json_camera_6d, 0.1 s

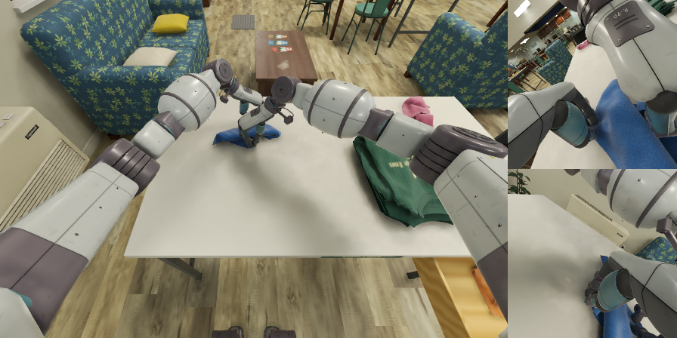R -9 -108 812, -1 58 82, -100 -1 -1, 0, tips 21 48 154, 31 63 155, 6 61 155. L -6 -218 891, 2 57 82, -96 23 -13, 3, tips 22 -47 152, 30 -70 153, 6 -72 153. Base. Head 0 55. Camera 1425, 0 -57 -82
{"right": {"position": [-0.009, -0.108, 0.812], "rotation": [-0.007, 0.816, -0.578, -1.000, -0.013, -0.007], "gripper": 0.000, "thumb": [0.021, 0.048, 0.154], "index": [0.031, 0.063, 0.155], "middle": [0.006, 0.061, 0.155]}, "left": {"position": [-0.006, -0.218, 0.891], "rotation": [0.262, 0.790, -0.555, -0.965, 0.228, -0.130], "gripper": 0.003, "thumb": [0.022, -0.047, 0.152], "index": [0.030, -0.070, 0.153], "middle": [0.006, -0.072, 0.153]}, "base": [0.000, 0.000, 0.000], "head": [-0.001, 0.961]}

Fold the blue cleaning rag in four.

{"right": {"position": [-0.005, -0.096, 0.797], "rotation": [-0.011, 0.816, -0.579, -1.000, -0.017, -0.005], "gripper": 0.000, "thumb": [0.023, 0.069, 0.147], "index": [0.029, 0.049, 0.149], "middle": [0.007, 0.055, 0.151]}, "left": {"position": [-0.006, -0.216, 0.893], "rotation": [0.262, 0.789, -0.555, -0.965, 0.229, -0.130], "gripper": 0.000, "thumb": [0.022, -0.049, 0.151], "index": [0.030, -0.068, 0.153], "middle": [0.006, -0.071, 0.153]}, "base": [0.000, 0.000, 0.000], "head": [-0.001, 0.959]}
